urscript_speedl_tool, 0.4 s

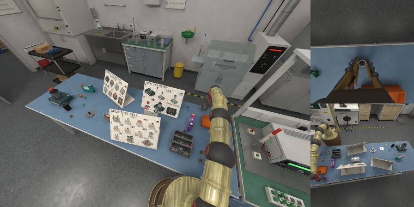R 537 892 712, 1 100 2, 94 0 -35, 22. Base. Camera 918, 0 75 66, 100 0 0

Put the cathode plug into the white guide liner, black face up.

speedl(in_tool([-0.017, -0.004, -0.079, -0.01, -0.02, 0.00]), a=5)
rq_move(233)
set_base([0.000, 0.000, 0.000])
